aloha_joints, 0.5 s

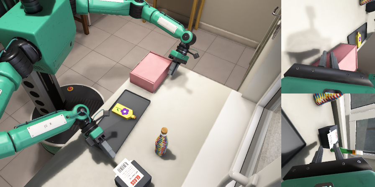R joints 103 79 -125 133 13 -78 13, 543 -455 818, 76 -44 -47, 41 -23 88, 36. L joints 81 24 -84 57 122 -82 -18, 711 94 783, -26 -59 -77, -63 -50 59, 12. Torso joints 463. Base. Camera 724 -764 1651, -13 61 -78, 97 23 2
[1.414, 0.424, -1.470, 0.989, 2.124, -1.438, -0.312, 0.11, 1.802, 1.374, -2.176, 2.316, 0.221, -1.362, 0.235, 0.33, 0.463, 0.000, 0.000, 0.000]

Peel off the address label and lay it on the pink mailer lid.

[1.414, 0.424, -1.470, 0.989, 2.124, -1.438, -0.311, 0.11, 1.779, 1.346, -2.163, 2.207, 0.226, -1.277, 0.231, 0.33, 0.463, 0.000, 0.000, 0.000]
